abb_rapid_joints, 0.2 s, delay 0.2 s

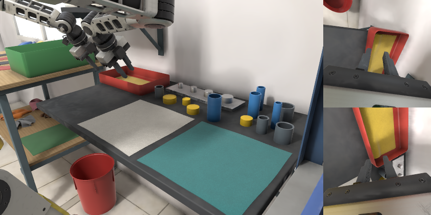R joints 74 21 -94 94 43 -84 7, 524 -78 96, 50 -17 -85, 81 -27 53, 30. L joints 89 29 -113 86 -117 44 -35, 585 102 94, 50 -17 -85, 80 -27 53, 30. Torso joints 403. Base. Camera -208 -585 335, 81 41 -41, 43 -90 -4
T_ROB_R: MoveAbsJ [74.3,21.3,-93.6,93.9,42.7,-84.5,6.5], vmax, fine, tool0;
T_ROB_R: g_MoveTo 30.4;
T_ROB_L: MoveAbsJ [89.0,28.7,-112.6,85.9,-117.4,44.3,-34.8], vmax, fine, tool0;
T_ROB_L: g_MoveTo 30.5;
Set_torso [403.2];
Set_base [0.0,0.0,0.0];

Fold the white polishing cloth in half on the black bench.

T_ROB_R: MoveAbsJ [74.6,30.3,-93.2,106.0,47.8,-86.4,7.8], vmax, fine, tool0;
T_ROB_R: g_MoveTo 43.4;
T_ROB_L: MoveAbsJ [90.7,25.7,-112.1,92.3,-114.8,52.9,-29.6], vmax, fine, tool0;
T_ROB_L: g_MoveTo 43.5;
Set_torso [402.3];
Set_base [0.1,0.0,0.0];
